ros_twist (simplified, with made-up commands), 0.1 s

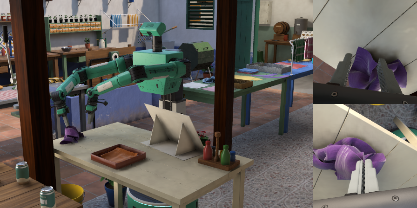R 675 -293 97, -16 21 -96, -79 -62 0, 2. L 575 -168 119, 8 -13 -99, 85 53 0, 43. Base. Camera 2298 1907 887, -74 -63 -24, -65 76 -1

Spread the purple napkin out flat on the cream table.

right_twist: {linear: {x: 0.002, y: -0.005, z: -0.006}, angular: {x: 0.01, y: 0.02, z: -0.05}}
right_gripper: {position: 0.000}
left_twist: {linear: {x: -0.002, y: -0.015, z: -0.014}, angular: {x: 0.00, y: 0.00, z: 0.00}}
left_gripper: {position: 0.043}
cmd_vel: {linear: {x: 0.000, y: 0.000}, angular: {z: 0.00}}
